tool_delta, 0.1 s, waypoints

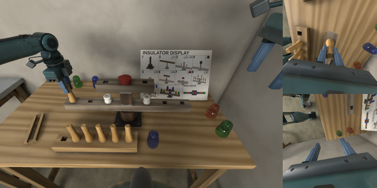R 297 156 257, 0 100 1, 1 -1 100, 66. L -340 349 451, 1 100 -1, 5 1 100, 21. Base. Head 0 40. Camera 533, 0 64 76, 100 0 0

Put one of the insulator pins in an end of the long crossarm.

R501501501500500500500 L500500504500500500494 B500500500 E501500
